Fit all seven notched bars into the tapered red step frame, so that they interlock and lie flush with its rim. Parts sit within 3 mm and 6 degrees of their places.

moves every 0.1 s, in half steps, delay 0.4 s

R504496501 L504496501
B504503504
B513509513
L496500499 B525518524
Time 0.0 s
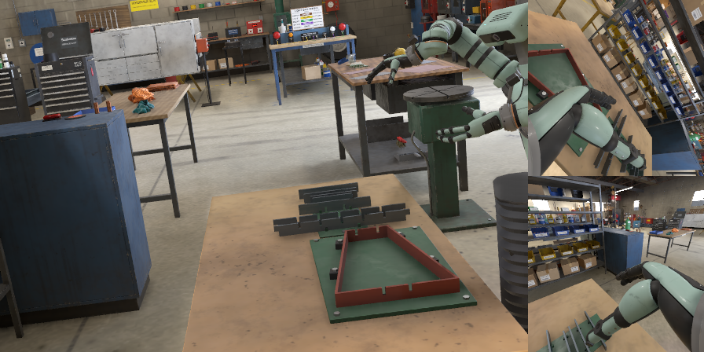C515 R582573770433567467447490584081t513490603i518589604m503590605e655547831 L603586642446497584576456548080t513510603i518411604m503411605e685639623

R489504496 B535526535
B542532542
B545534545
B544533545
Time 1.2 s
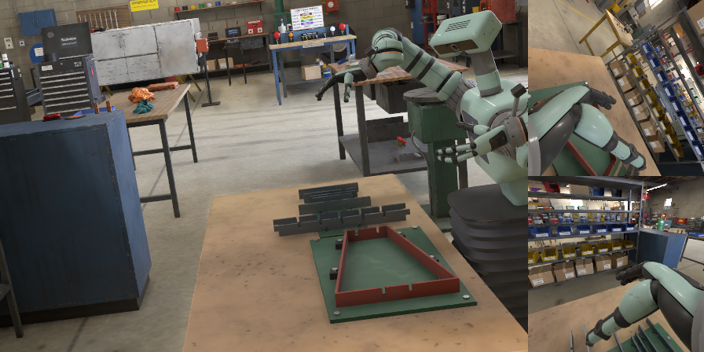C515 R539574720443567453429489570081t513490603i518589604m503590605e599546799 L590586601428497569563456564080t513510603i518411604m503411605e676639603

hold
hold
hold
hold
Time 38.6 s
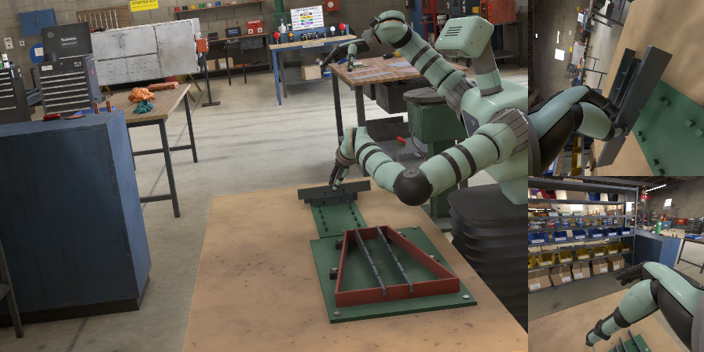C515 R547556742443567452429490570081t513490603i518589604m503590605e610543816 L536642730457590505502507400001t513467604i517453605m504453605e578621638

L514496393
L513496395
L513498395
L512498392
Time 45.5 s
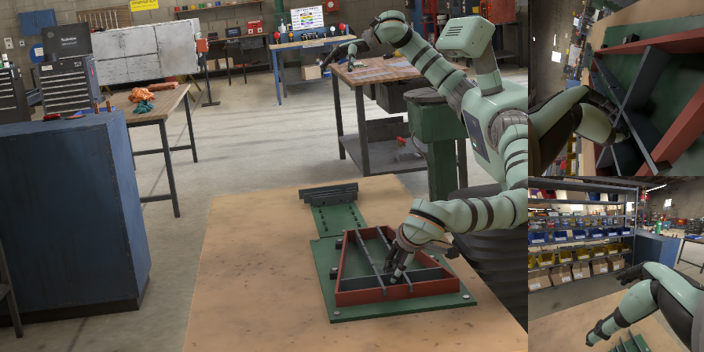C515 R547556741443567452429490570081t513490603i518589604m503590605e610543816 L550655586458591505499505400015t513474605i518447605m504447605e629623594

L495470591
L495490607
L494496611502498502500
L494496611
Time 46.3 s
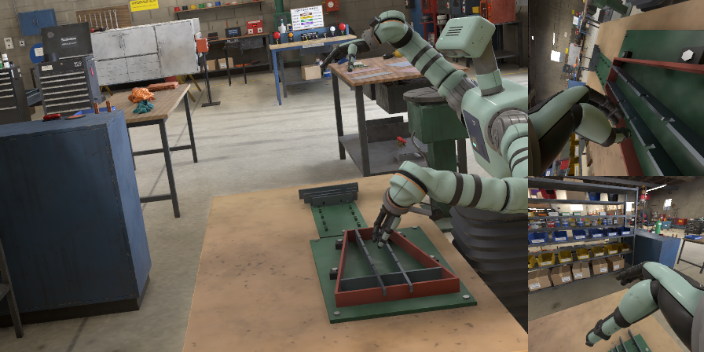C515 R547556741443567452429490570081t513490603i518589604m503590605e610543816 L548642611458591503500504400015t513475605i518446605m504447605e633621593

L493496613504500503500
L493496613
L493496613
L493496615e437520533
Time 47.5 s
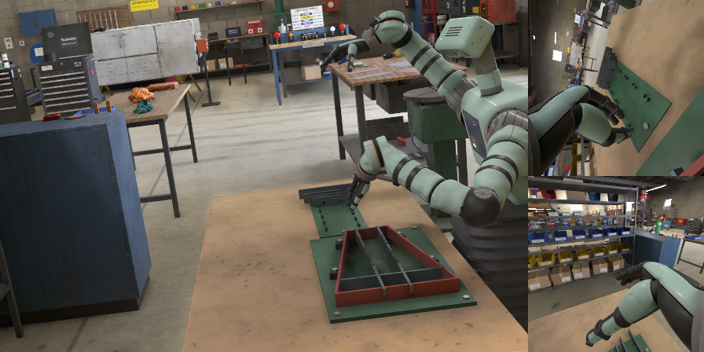C515 R547556741443567452429490570081t513490603i518589604m503590605e610543815 L542642683457590504501505400015t513475605i518446605m504447605e605629608

L493496613e448510594
L495496613e454506597
L495494613502500502500
L493496613
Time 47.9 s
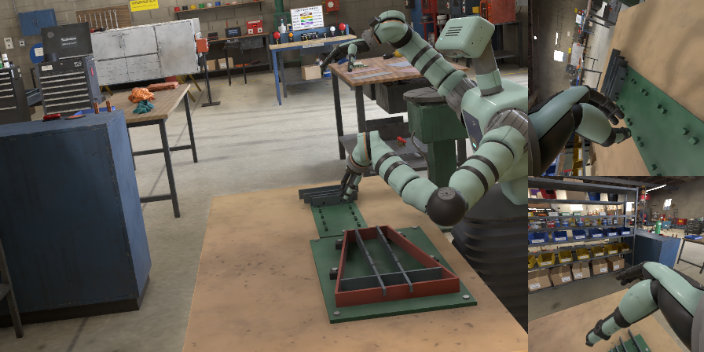C515 R547556741443567452429490570081t513490603i518589604m503590605e610543815 L540642707456590505501506400015t513475605i518446605m504447605e590631624

L493496613
L493496613502498502500
L495496613
L496502609
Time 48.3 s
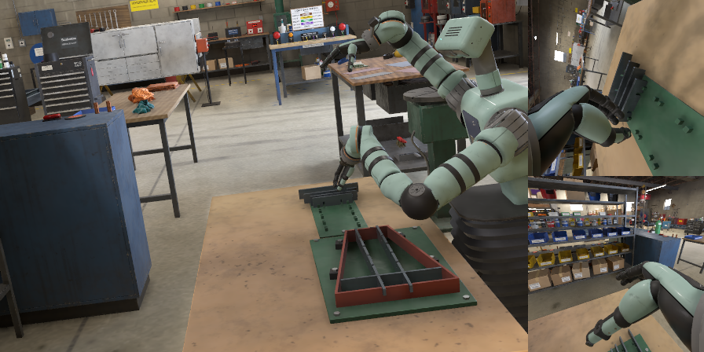C515 R547556742443567452429490570081t513490603i518589604m503590605e610543815 L538642732456590505501506400015t513475605i518446605m504447605e579632644

L496510601
L497516583
L499518559
L500514533
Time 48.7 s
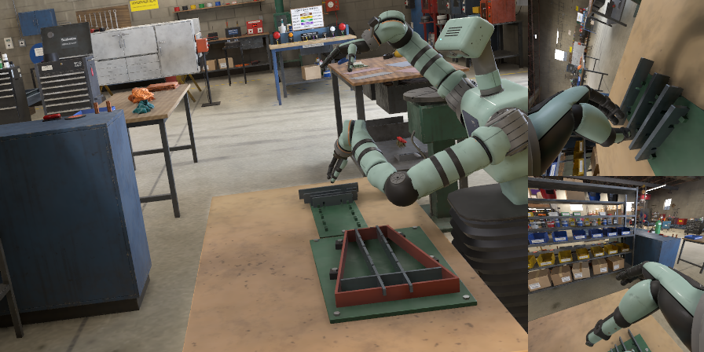C515 R547556742443567452429490570081t513490603i518589604m503590605e610543815 L536642756456590505502506400015t513475605i518446605m504447605e574629666

L502506513
hold
hold
hold
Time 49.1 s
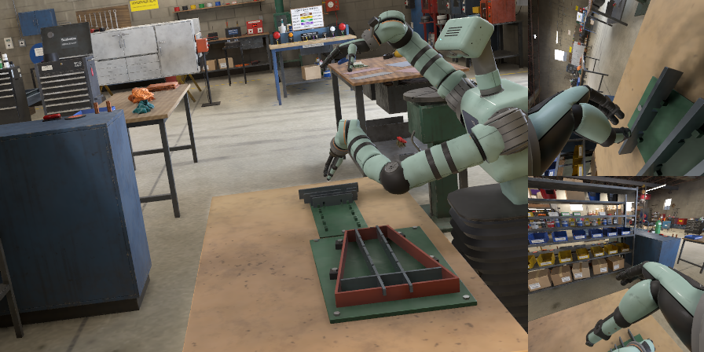C515 R547556742443567452429490570081t513490603i518589604m503590605e610543816 L535646774456590505502506400015t513475605i518446605m504447605e575627683

hold
hold
L501496496
hold
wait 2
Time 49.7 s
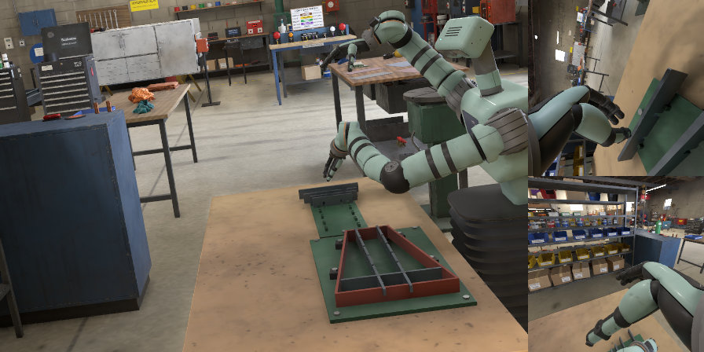C515 R547556742443567452429490570081t513490603i518589604m503590605e610543816 L535647776455589505502507400015t513475605i518446605m504447605e576627684

L501510496
L499522496
L499528496
L501530496
L503528496
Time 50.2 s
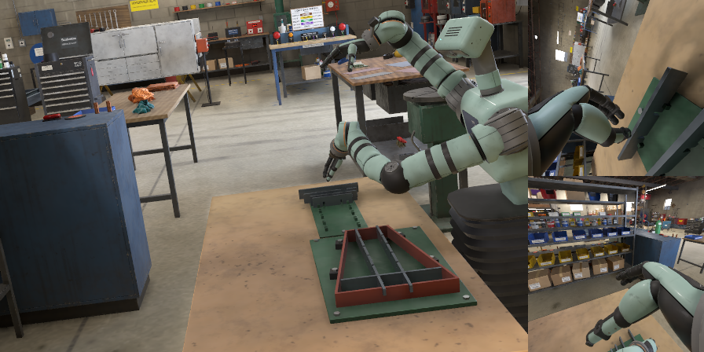C515 R547556742443567452429490570081t513490603i518589604m503590605e610543816 L535647776455589505502507400015t513475605i518446605m504447605e576627684

L502520498
L502508498
hold
L502498498
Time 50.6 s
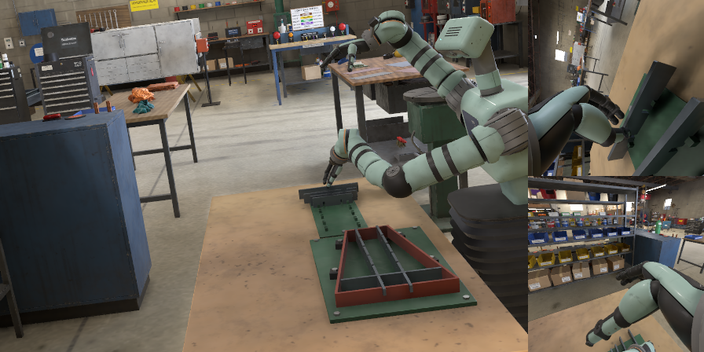C515 R547556742443567452429490570081t513490603i518589604m503590605e610543816 L534652775455589505502507400015t513475605i518446605m504447605e577630683

Lt500496500i500503500m499502500
Lt500494500i500505500m499504500
Li500505500m500504500
Lt500495500i500506500m500505500
Lt500495500i500506500m500505500
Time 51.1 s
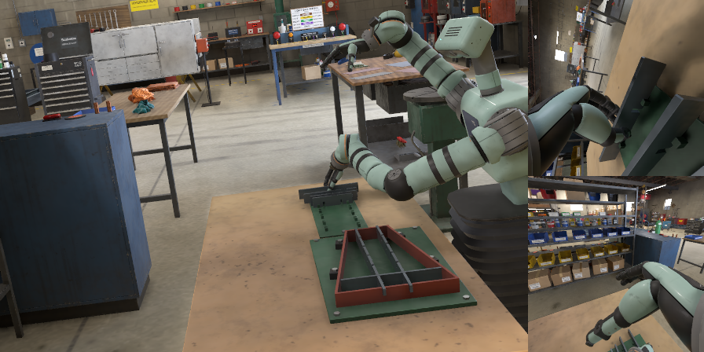C515 R547556742443567452429490570081t513490603i518589604m503590605e610543816 L534657775455589505502507400015t513475605i518446605m504447605e578632683

Lt500495500i500506500m500505500
Lt500496498i500503498m500500499
Lt501489495i499507496m500502498
Lt502483493i499510495m501503498
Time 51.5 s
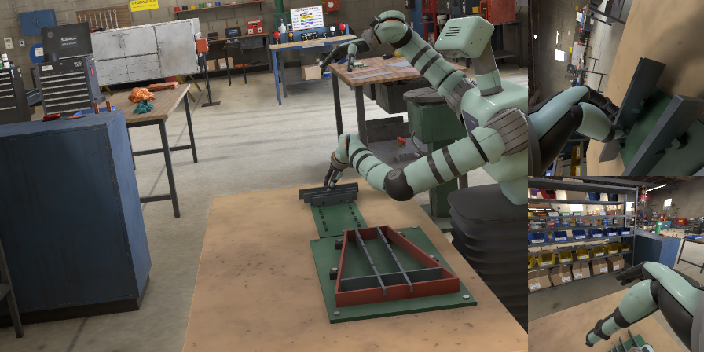C515 R547556742443567452429490570081t513490603i518589604m503590605e610543816 L534657775455589505502507400005t513469605i518451606m503451605e578632683

Li499511495m501505498
hold
hold
hold
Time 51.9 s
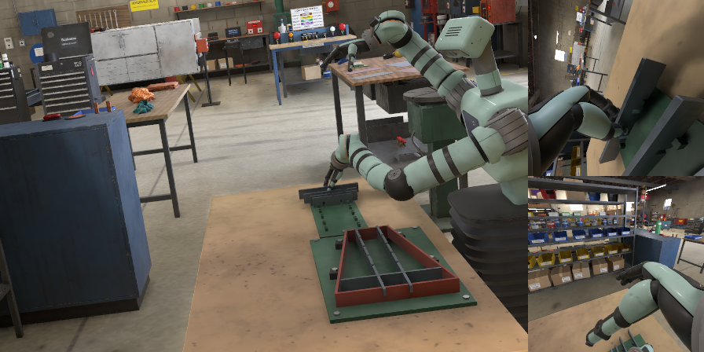C515 R547556742443567452429490570081t513490603i518589604m503590605e610543816 L534657775455589505502507400003t513469605i518453606m503453605e578632683

L502480498
L502462498
L503444496
L503432492
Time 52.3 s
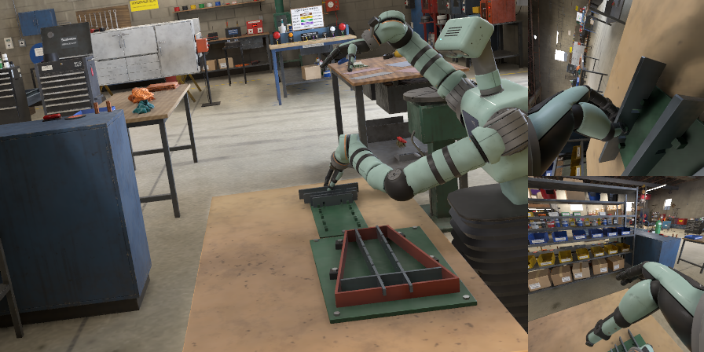C515 R547556742443567452429490570081t513490603i518589604m503590605e610543816 L534657775455589505502507400001t513467604i518454605m504453605e578632683

L506434469
L509442439
L510466412
L511486396
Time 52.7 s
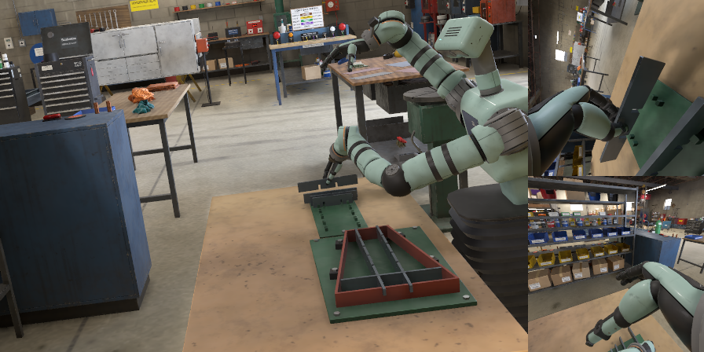C515 R547556742443567452429490570081t513490603i518589604m503590605e610543816 L534648775455589505502507400001t513467604i518454605m504453605e576629683

L510496390498500500500
L510498388
L512496388
L512496390
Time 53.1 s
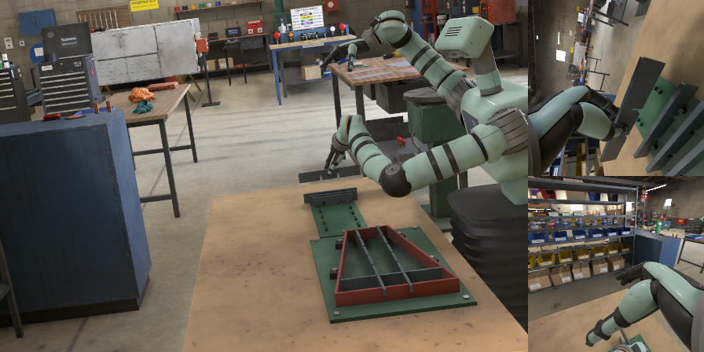C515 R547556742443567452429490570081t513490603i518589604m503590605e610543816 L535639761455589506502507400001t513467604i518454605m504453605e574626673

L512498390498500500500
L512498390
L510498390
L510498390
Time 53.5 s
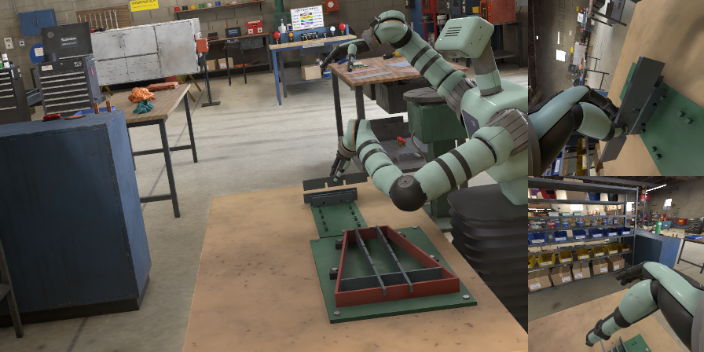C515 R547556742443567452429490570081t513490603i518589604m503590605e610543816 L538639737454589505502507400001t513467604i518454605m504453605e576629650

L512498390
L512498390e563492424
L512496390e566490431
L512496390498500500500e569486435
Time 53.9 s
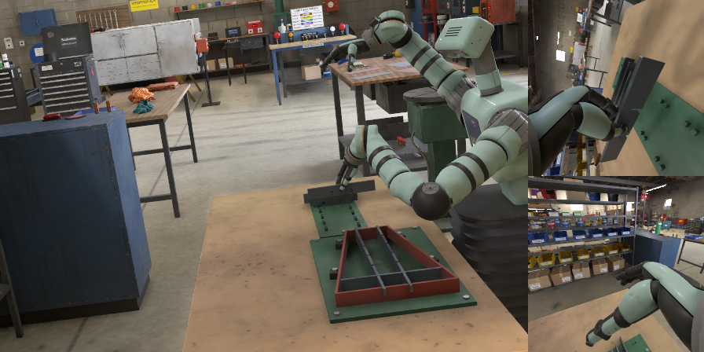C515 R547556742443567452429490570081t513490603i518589604m503590605e610543816 L540639713454589505502506400001t513467604i518454605m504453605e585629629

L510498390
L510498392
L512498392
L512498390496498499500
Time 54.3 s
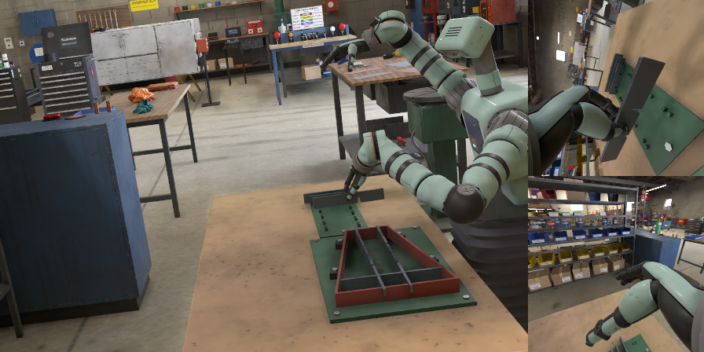C515 R547556741443567452429490570081t513490603i518589604m503590605e610543816 L542639689454589505501506400001t513467604i518454605m504453605e599627611

L512496390e560486472
L512496392
L510498392
L510498390
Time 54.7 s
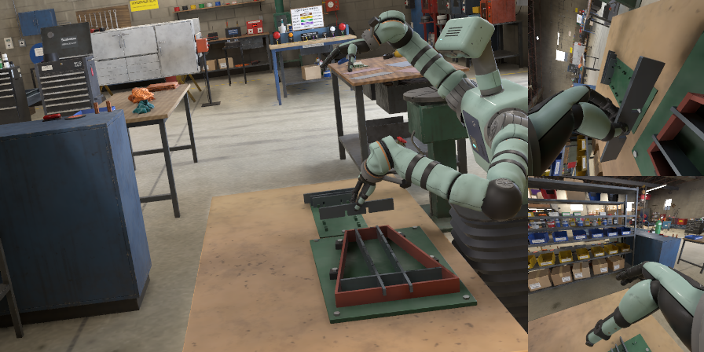C515 R547556741443567452429490570081t513490603i518589604m503590605e610543816 L544639665454589505501506400001t513467604i518454605m504453605e616622599

L512496390
L512496392
L512496392
L514498393496500499500
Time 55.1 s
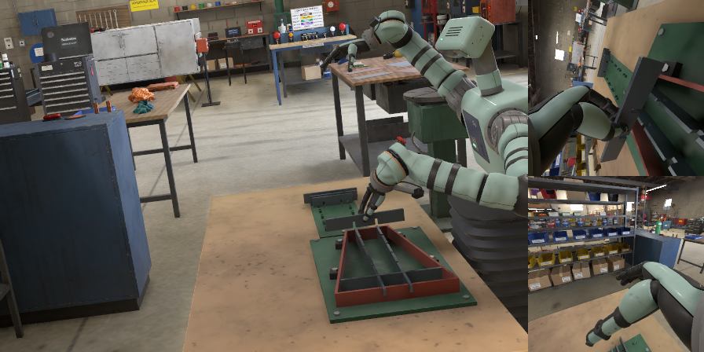C515 R547556741443567452429490570081t513490603i518589604m503590605e610543816 L546639641454589504502505400001t513467604i518454605m504453605e629620594

L513502397
L511508406
L509514430
L506516454i499510496m500506497
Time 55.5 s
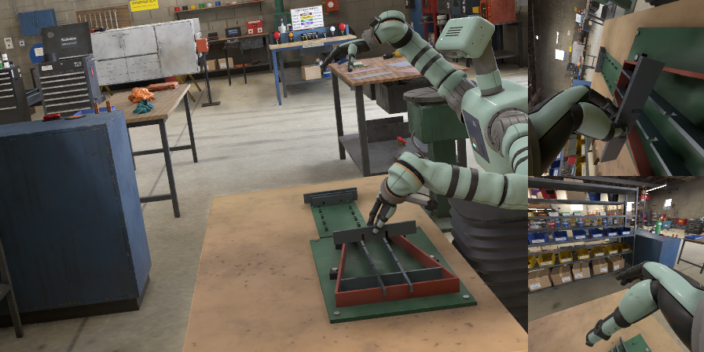C515 R547556741443567452429490570081t513490603i518589604m503590605e610543816 L548639617454589504502505400001t513467604i518454605m504453605e635619592

L504510476
hold
hold
hold
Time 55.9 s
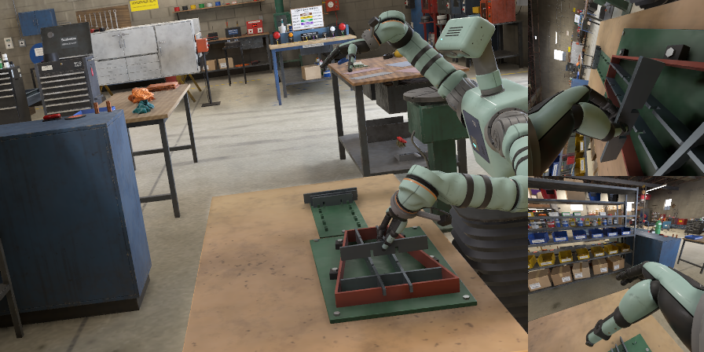C515 R547556741443567452429490570081t513490603i518589604m503590605e610543816 L550642599454589503501505400001t513467604i518454605m504453605e636618592

L504494503
hold
L505494505
hold
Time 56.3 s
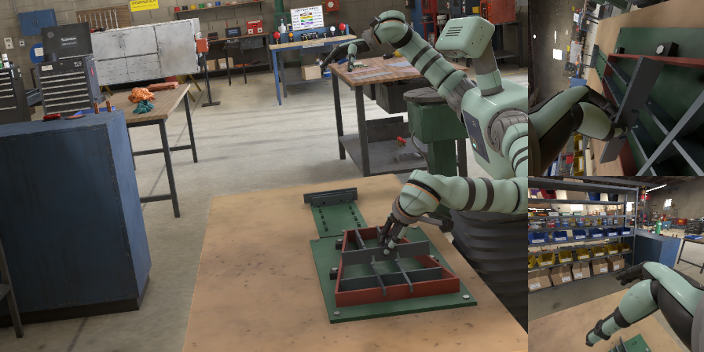C515 R547556741443567452429490570081t513490603i518589604m503590605e610543816 L550644597454589503502504400001t513467604i518453605m504453605e636619592

hold
hold
L501500504
L501504504500502502500
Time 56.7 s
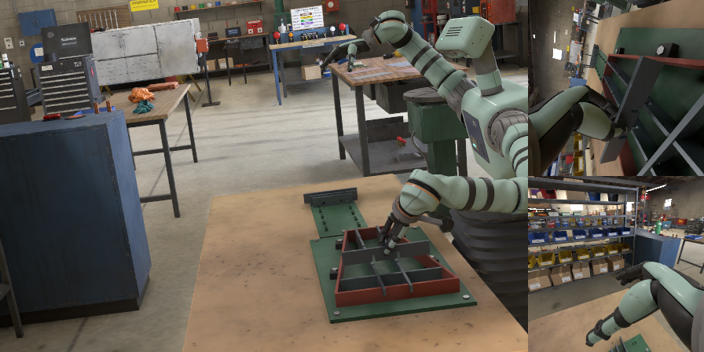C515 R547556741443567452429490570081t513490603i518589604m503590605e610543816 L550644598455589503502504400001t513467604i518453605m504453605e636619592

L503508505
L503508505
L503508505500502500500
L504508503
L504512503
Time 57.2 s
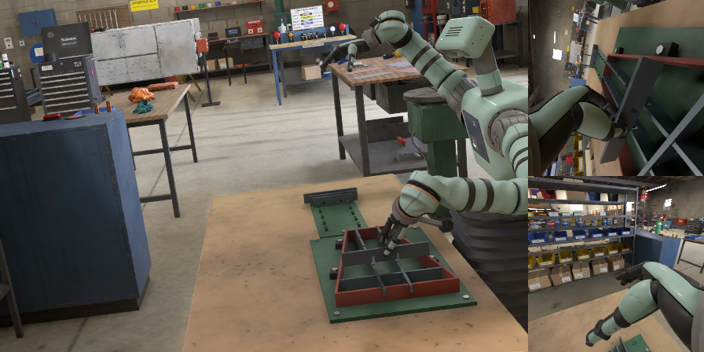C515 R547556741443567452429490570081t513490603i518589604m503590605e610543816 L550645598454589503501504400001t513467604i518453605m504453605e636619592

L503516505
L502510509
L504502513
L503498515
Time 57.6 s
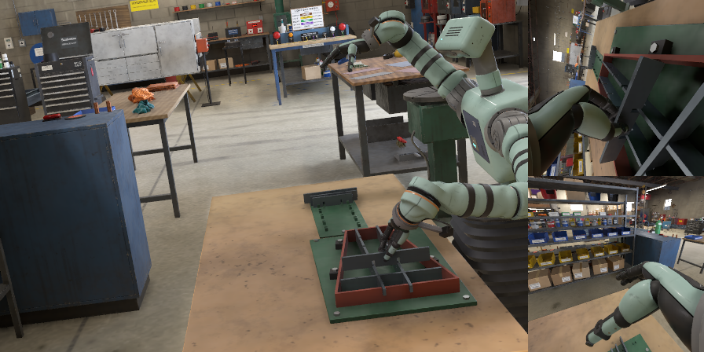C515 R547556741443567452429490570081t513490603i518589604m503590605e610543816 L550647598454589503500504400001t513467604i518453605m504453605e636621592

L504498513
L502500509
L503502505
L504506503
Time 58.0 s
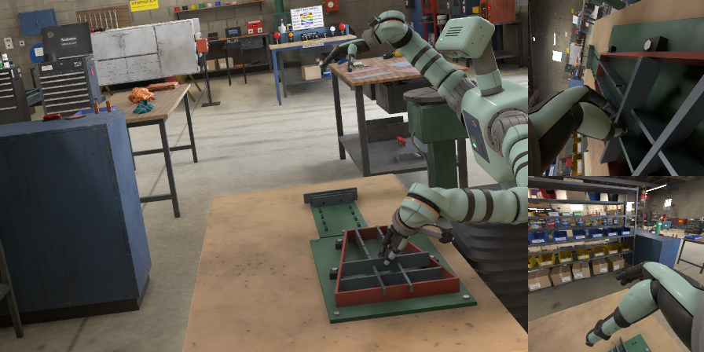C515 R547556741443567452429490570081t513490603i518589604m503590605e610543816 L550651600454589503500504400001t513467604i518453605m504453605e636624593

L504506503
L504504503
L504504503
hold
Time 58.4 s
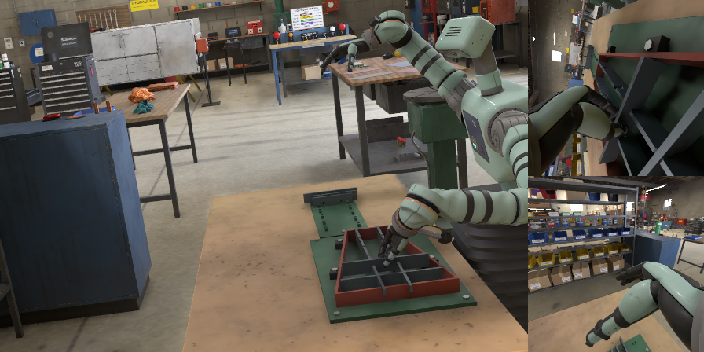C515 R547556741443567452429490570081t513490603i518589604m503590605e610543816 L550652601454589503500504400001t513467604i518454605m504453605e637625593

hold
hold
L504496503t501492497i500505498m500503499
Lt501500500i500501500m500501500
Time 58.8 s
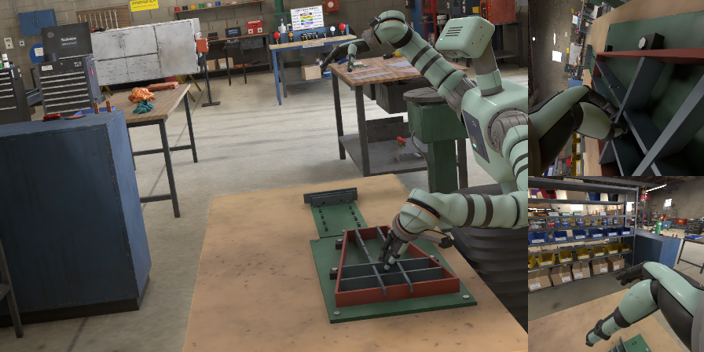C515 R547556741443567452429490570081t513490603i518589604m503590605e610543816 L550655601454589503500504400001t513467604i518454605m504453605e637626594

Lt500501500i500499500m500499500
Lt500501500i500498500m500498500
Lt500501500i500497500m500497500
Lt500502500i500497500m500497500
Lt500503500i500497500
L502496502
Lt500502500i500498500m500499500
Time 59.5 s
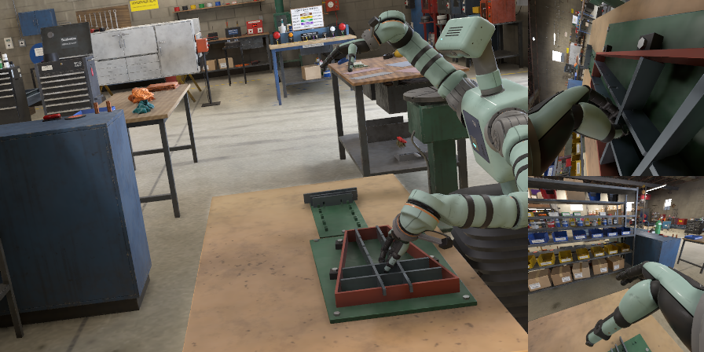C515 R547556741443567452429490570081t513490603i518589604m503590605e610543816 L550655601454589503500504400005t513470605i518452605m504452605e637626594

hold
L502486502
L502468502
L502448511
L500434531
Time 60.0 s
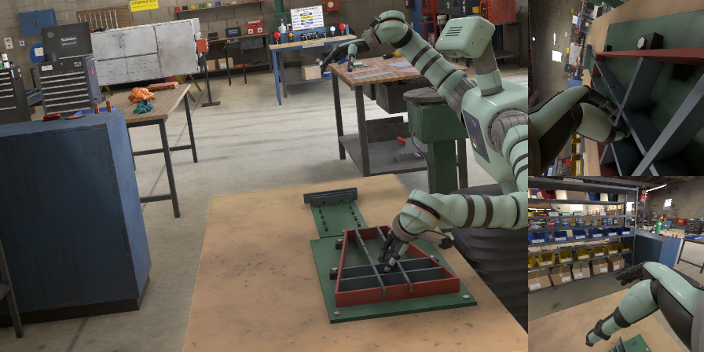C515 R547556741443567452429490570081t513490603i518589604m503590605e610543816 L550655601454589503500504400011t513473605i518449605m504449605e637626594

L497444558
L494470586
L493488602500500500500
L492496608
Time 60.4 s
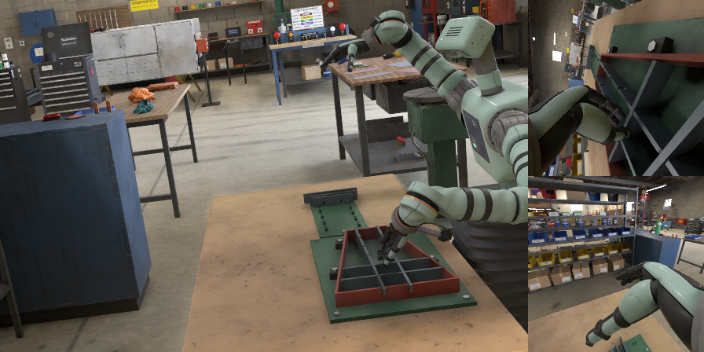C515 R547556741443567452429490570081t513490603i518589604m503590605e610543816 L550651602454589503500504400012t513473605i518448605m504449605e637623593

L492496610
L492496610500500502500
L492496610
L494496611
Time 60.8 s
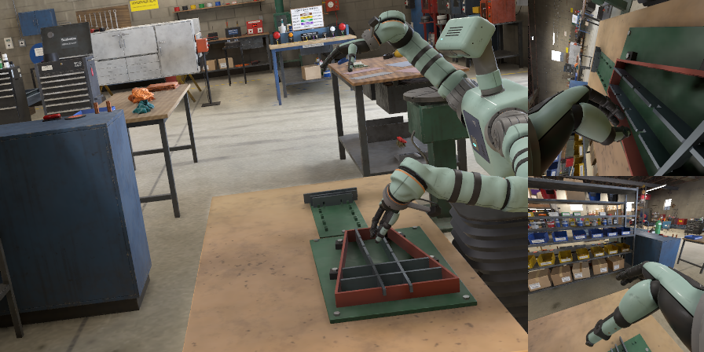C515 R547556741443567452429490570081t513490603i518589604m503590605e610543816 L548642619454589502500503400012t513473605i518448605m504449605e636620592

L494496611
L492496610
L492496610500500500500e429518534
L492496610e425522543
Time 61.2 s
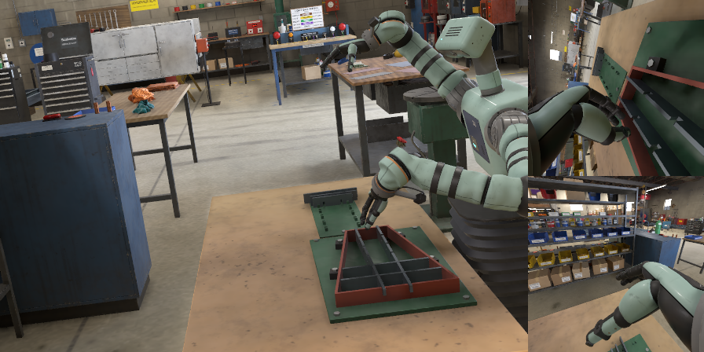C515 R547556741443567452429490570081t513490603i518589604m503590605e610543816 L546642642454589501501502400012t513473605i518448605m504449605e629621594

L491496612e423522551
L492494610e422520557
L494496611e423520563
L493496613e426518572
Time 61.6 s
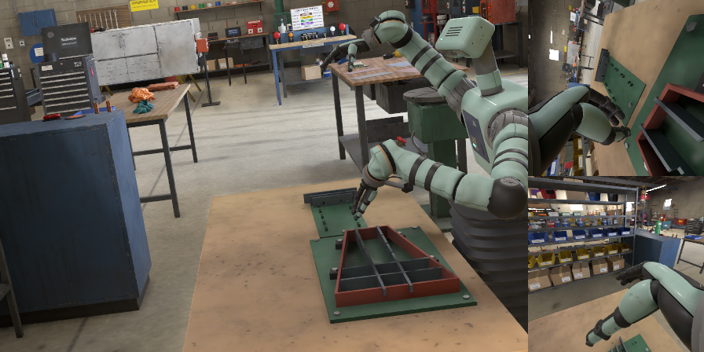C515 R547556741443567452429490570081t513490603i518589604m503590605e610543816 L544642666455589501501501400012t513473605i518448605m504449605e616622599

L491496612500500500500e430514581
L492496610e433512585
L494496611e439510588
L494496611e446508594
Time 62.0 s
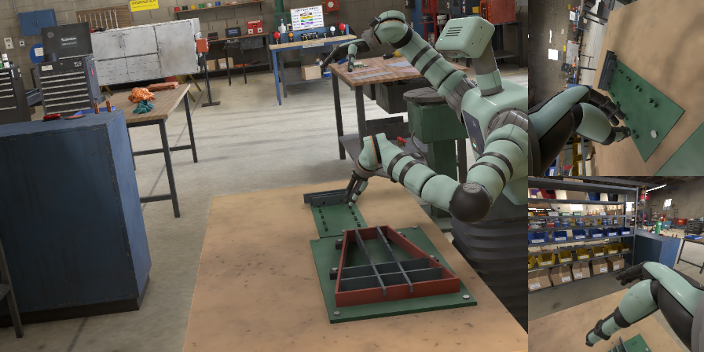C515 R547556741443567452429490570081t513490603i518589604m503590605e610543815 L542642689455589500501501400012t513473605i518448605m504449605e599626611

L492496610
L494496611
L494498611500500502500i500501500
L494498611
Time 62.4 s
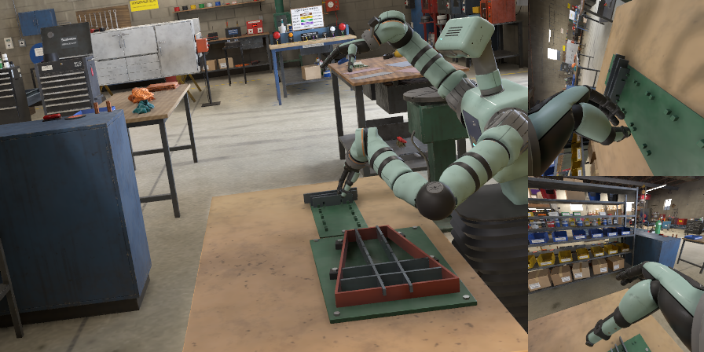C515 R547556742443567452429490570081t513490603i518589604m503590605e610543815 L539642713455589500502501400012t513473605i518448605m504449605e585628628

L495502607500500500500
L494510599
L495516580
L498518557
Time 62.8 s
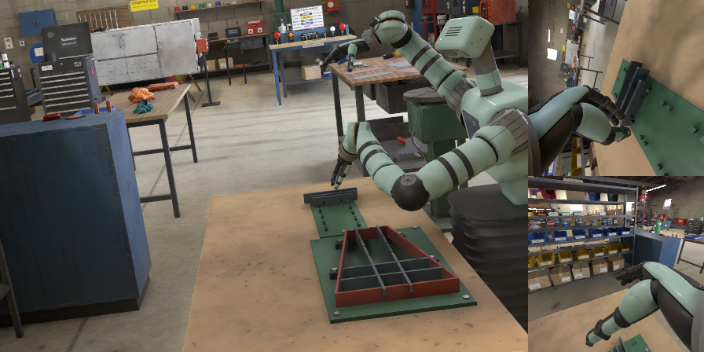C515 R547556742443567452429490570081t513490603i518589604m503590605e610543816 L537642737455589500502500400012t513473605i518448605m504448605e576627649

L500514533
L502506513
hold
hold
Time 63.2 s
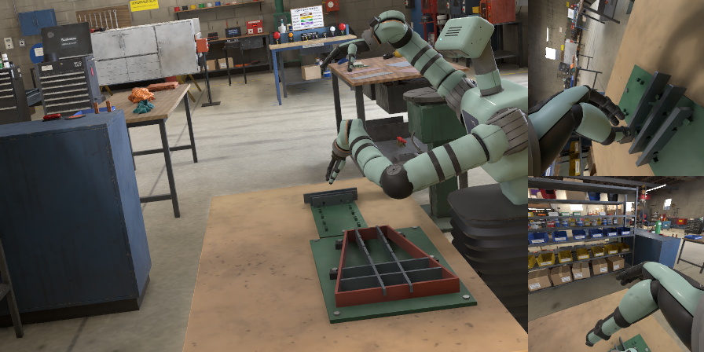C515 R547556742443567452429490570081t513490603i518589604m503590605e610543816 L535645758456590499502500400012t513473605i518449605m504448605e573625669

hold
hold
hold
L503496496
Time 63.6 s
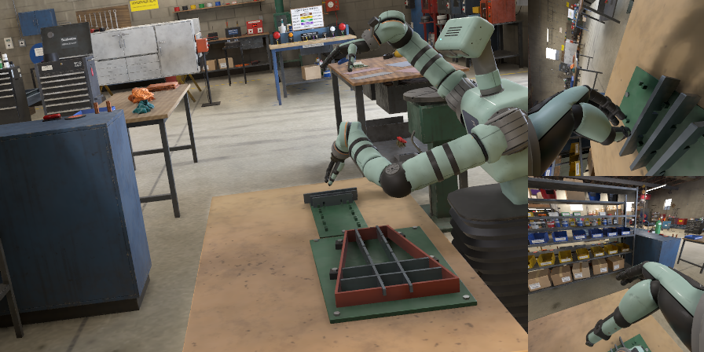C515 R547556742443567452429490570081t513490603i518589604m503590605e610543816 L535647762455589499502500400012t513473605i518449605m504448605e574626672

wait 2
L500498498
hold
L502498498
L502508498
L500520498
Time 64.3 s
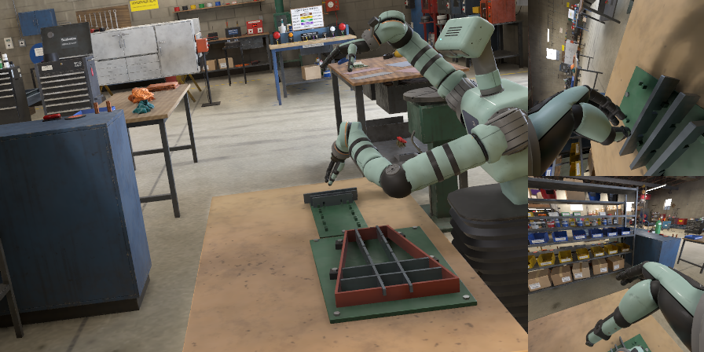C515 R547556742443567452429490570081t513490603i518589604m503590605e610543816 L535647762455589500502500400012t513473605i518449605m504448605e574626672

L500528498
L500530498
L500526498
L502520498
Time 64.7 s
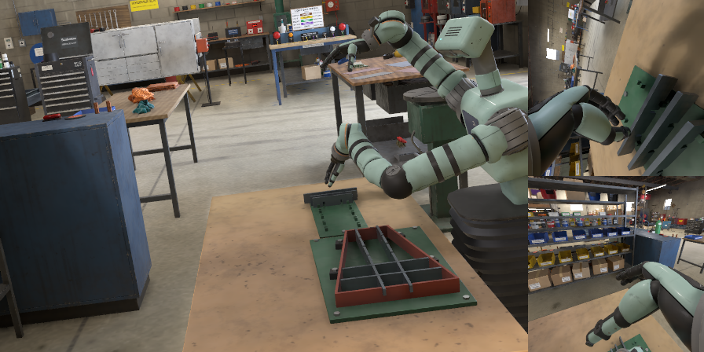C515 R547556742443567452429490570081t513490603i518589604m503590605e610543816 L535649762455589500502500400012t513473605i518449605m504448605e574627672

L502510498
hold
hold
Lt500496500i500503500m500502500
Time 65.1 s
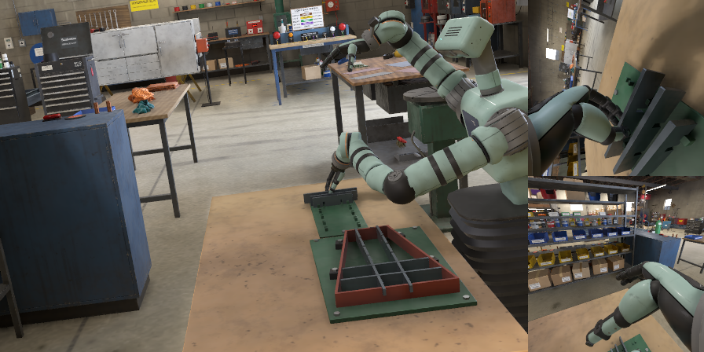C515 R547556742443567452429490570081t513490603i518589604m503590605e610543816 L534655762455589500502500400012t513473605i518449605m504448605e575631672

Lt500494500i500506500m500505500
Lt500494500
Lt500494500i500506500m499505500
Lt500499499i500501499
Lt500493497i499506498m500502499
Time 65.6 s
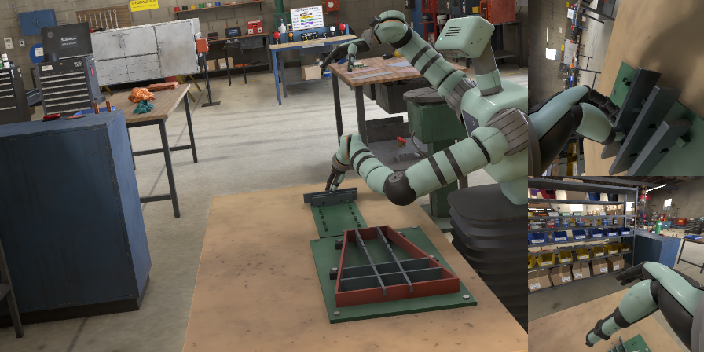C515 R547556742443567452429490570081t513490603i518589604m503590605e610543816 L534656762455589500502500400011t513472605i518449606m504449605e576632672

Lt501486495i499509496m501503498
Lt502481492i499512495m501504497
Lt502483493
L502494498t502483493m500505497
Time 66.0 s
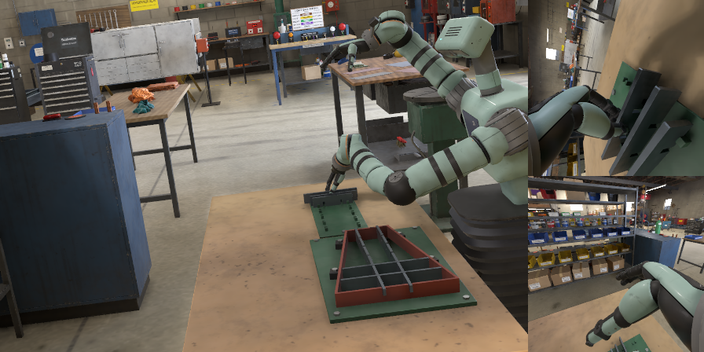C515 R547556742443567452429490570081t513490603i518589604m503590605e610543816 L534656762455589500502500400003t513469606i518453606m503453606e576631672

L504480499
L502464498
L502448498
L505434495e491472504
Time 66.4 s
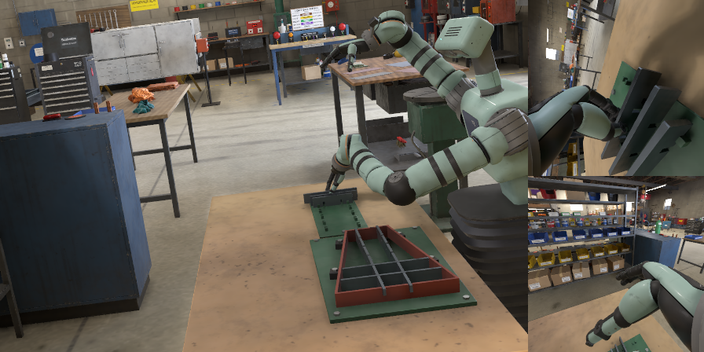C515 R547556742443567452429490570081t513490603i518589604m503590605e610543816 L534656762455589499502500400001t513467604i518454606m504453605e576632672

L507432473
L508442447
L509464420
L512486401
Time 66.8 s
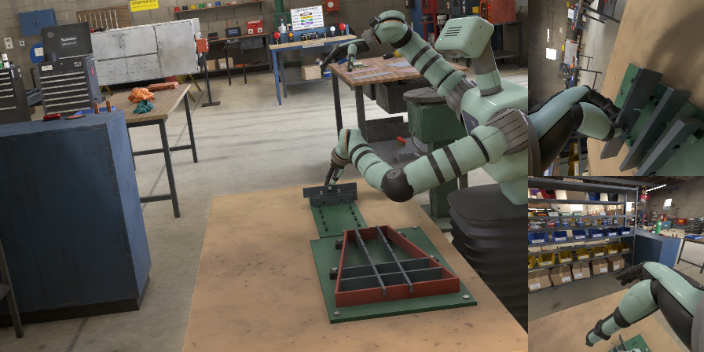C515 R547556742443567452429490570081t513490603i518589604m503590605e610543816 L534650762455589499502500400001t513467604i519454606m504453605e574628672

L514496391
L514498391
L512498392
L512498392e537510409
